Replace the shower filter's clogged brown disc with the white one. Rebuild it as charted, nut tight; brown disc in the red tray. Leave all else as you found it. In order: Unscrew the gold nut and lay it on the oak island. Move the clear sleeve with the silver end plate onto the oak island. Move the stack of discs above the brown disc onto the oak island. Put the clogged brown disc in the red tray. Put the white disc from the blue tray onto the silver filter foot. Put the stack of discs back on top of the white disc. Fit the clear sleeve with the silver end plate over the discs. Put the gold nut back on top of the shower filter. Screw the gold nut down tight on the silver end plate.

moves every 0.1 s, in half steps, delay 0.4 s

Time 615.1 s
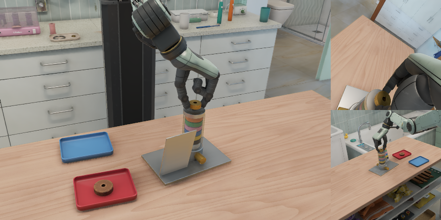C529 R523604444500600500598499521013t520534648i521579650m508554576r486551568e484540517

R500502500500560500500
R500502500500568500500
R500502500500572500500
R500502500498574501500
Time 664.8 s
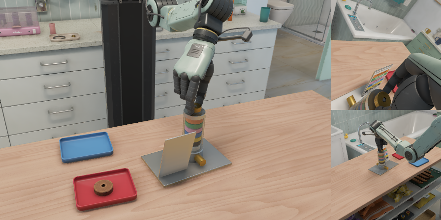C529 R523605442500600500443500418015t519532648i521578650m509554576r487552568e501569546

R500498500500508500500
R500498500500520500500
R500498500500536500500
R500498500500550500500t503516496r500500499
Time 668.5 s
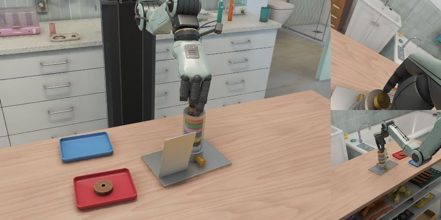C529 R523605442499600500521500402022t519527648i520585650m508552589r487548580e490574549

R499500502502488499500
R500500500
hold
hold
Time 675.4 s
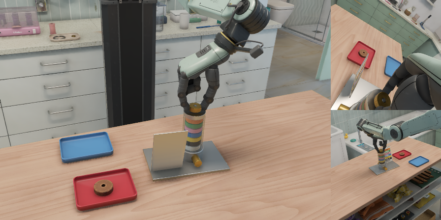C529 R523605442500600501401500489015t519532648i521578650m508554576r487552567e514540526

Rt501500500i500501500
Rt501499500
R500492500500492500500t501496500i499504500
R500482500500484500500t501493500i499509500m500499506r500498505
R499474502501474498500t500490500i499511500m500498509r500499506
R499468502500466500500t500489500i500512500m500499510r500499506
R497466503500462500500i500508500m500500507r500499506
R498464508500458500500t500496500m500501505r500498505
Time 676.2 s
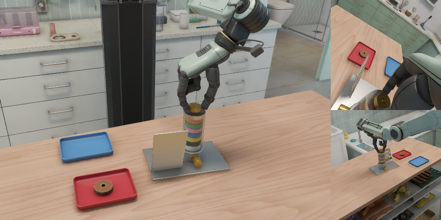C529 R523604442500600501401500486019t519529648i521580650m508554576r487552567e514541527

R495464511498456499500r500498505
R493466517498452499500
R493468525500450500500
R491468531500452500500m500500501
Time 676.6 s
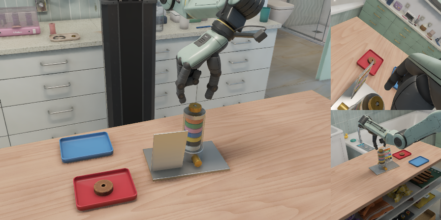C529 R523597443500600501407500463036t519518648i520594650m508552586r487550575e511552533

R490470533500452500500
R492478529500458500500
R492486521502472501500
R495492511502486501500
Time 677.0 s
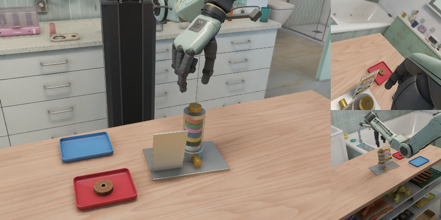C529 R522589446500600500427500432039t519516648i520595650m508553589r487548579e505564542

R499498504500494500500
R502500501
hold
hold
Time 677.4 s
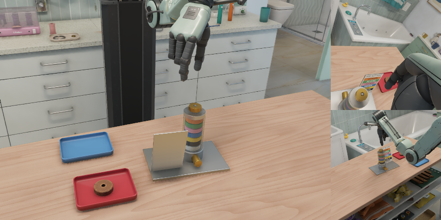C529 R520584453500600500451500413039t519516648i520595650m508553590r487548579e500571548

hold
hold
hold
hold
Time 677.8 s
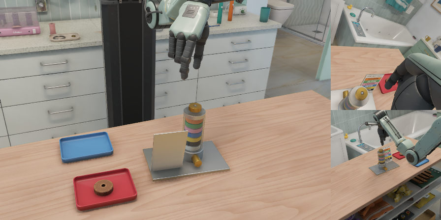C529 R520583453500600499453499412039t519516648i520595650m508553590r487548579e500571549

hold
hold
hold
hold
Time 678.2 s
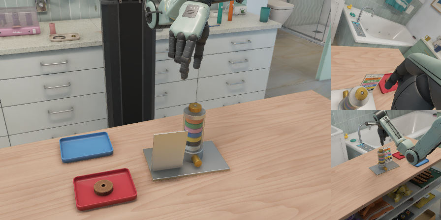C529 R520583453500600500453500412039t519516648i520595650m508553590r487548579e500571549

hold
hold
hold
hold
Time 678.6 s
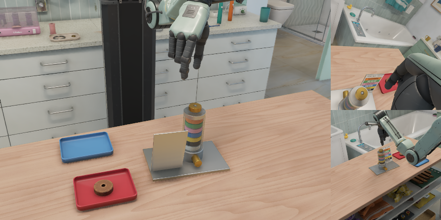C529 R520583453500600500453500412039t519516648i520595650m508553590r487548579e500571549

done
